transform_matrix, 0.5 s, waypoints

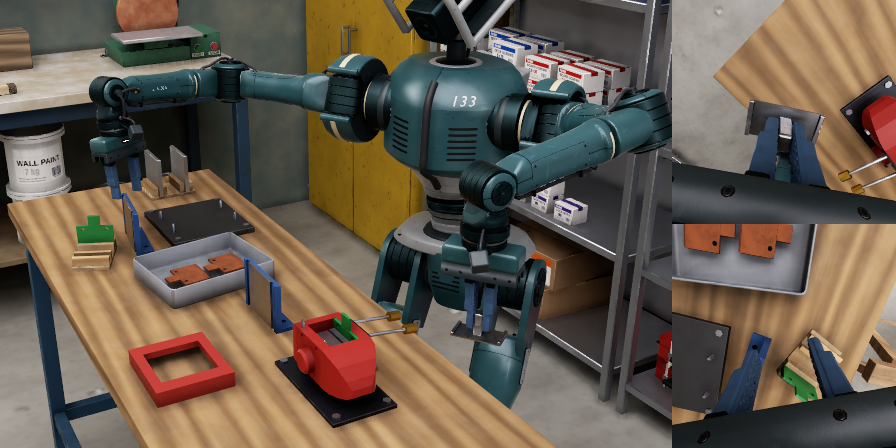R 331 -607 177, 1 12 -99, 100 -5 0, 47. L 540 281 211, 0 0 -100, 9 -100 0, 13. Base. Camera 1665 719 865, -79 -48 -39, -52 86 0
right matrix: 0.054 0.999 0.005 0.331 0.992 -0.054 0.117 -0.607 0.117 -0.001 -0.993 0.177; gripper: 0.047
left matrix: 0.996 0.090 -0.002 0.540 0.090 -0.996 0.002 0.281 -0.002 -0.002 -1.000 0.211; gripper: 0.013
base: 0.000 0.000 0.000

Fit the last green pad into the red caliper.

right matrix: 0.731 0.682 0.016 0.320 0.682 -0.731 0.017 -0.707 0.023 -0.001 -1.000 0.172; gripper: 0.050
left matrix: 0.996 0.090 -0.002 0.540 0.090 -0.996 0.002 0.280 -0.002 -0.002 -1.000 0.212; gripper: 0.000
